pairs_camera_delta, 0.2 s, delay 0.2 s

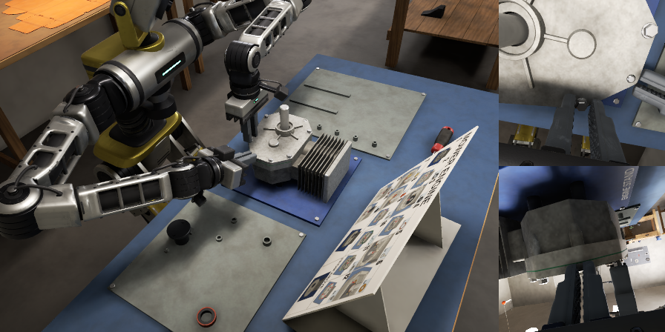R 0 -21 961, 63 -24 74, -76 -41 51, 5. L 3 -78 1001, 8 73 68, -54 60 -59, 16. Base. Camera 1577, -7 -73 -68

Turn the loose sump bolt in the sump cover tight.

R: position x=+1 y=-1 z=+3 rotation rx=+0.0 ry=-0.3 rz=-0.1 grip=+2 | L: position x=+0 y=+0 z=+0 rotation rx=-3.1 ry=-31.7 rz=-29.3 | base forward=+0 left=+0 turn_left=+0.0
